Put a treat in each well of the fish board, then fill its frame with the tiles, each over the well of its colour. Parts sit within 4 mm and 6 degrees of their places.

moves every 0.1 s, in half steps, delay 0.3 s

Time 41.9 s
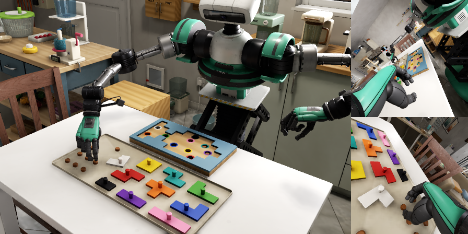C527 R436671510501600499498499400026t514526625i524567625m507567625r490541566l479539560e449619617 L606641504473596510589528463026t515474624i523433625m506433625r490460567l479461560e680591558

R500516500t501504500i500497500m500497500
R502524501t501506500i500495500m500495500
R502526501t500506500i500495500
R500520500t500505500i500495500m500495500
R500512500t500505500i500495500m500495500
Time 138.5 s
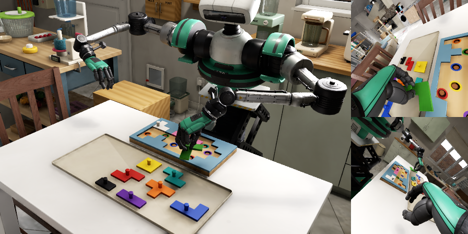C527 R431641598520596481570472434026t515526624i523567625m507567625r491540566l479539559e458591680 L516654506494600499600507502006t515465624i524444625m506443625r490460563l478460557e627608506

L475500565499576502500e435514494
L475502565501576503500e427518499
L475502565501576503500
L477502566499574502500
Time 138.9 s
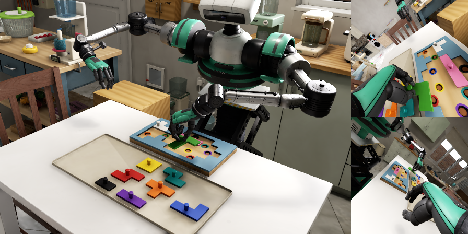C527 R431642598520596481570472434026t515526624i523567625m507567625r491540566l479539559e458591680 L511654518494600501590506457006t515465624i524444625m506443625r490460563l478460557e619609504

L477506566499574502500
L475506565499576502500
L475510565500576500500e401502525
L474512566499574502500e401498532
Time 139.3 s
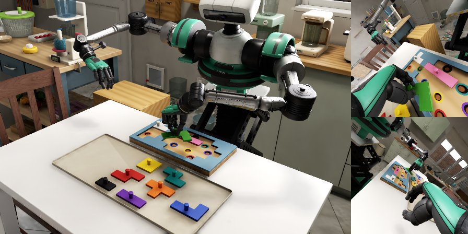C527 R431642598520596481570472434026t515526624i523567625m507567625r491540566l479539559e458591680 L506655533495600504550506414006t515465624i524444625m506443625r490460563l478460557e598613506

L473516568499570502500e403500540
L475522569499562502500e412506545
L480532556500540500500e439510537
L488538537
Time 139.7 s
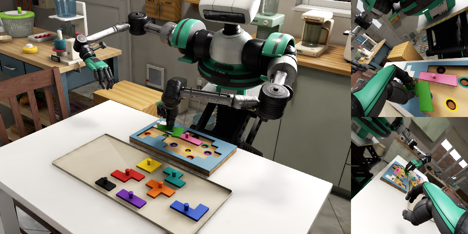C527 R431642598520596481570472434026t515526624i523567625m507567625r491540566l479539559e458591680 L501657547496600506499506400006t515465624i524444625m506443625r490460563l478460557e578614512

L494532517500502500500
L498520506
hold
hold
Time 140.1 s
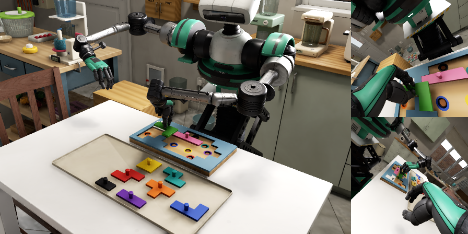C527 R431642598520596481570472434026t515526624i523567625m507567625r491540566l479539559e458591680 L497663557498600507475506403006t515465624i524444625m506443625r490460563l478460557e570616517

L500500500
hold
hold
hold
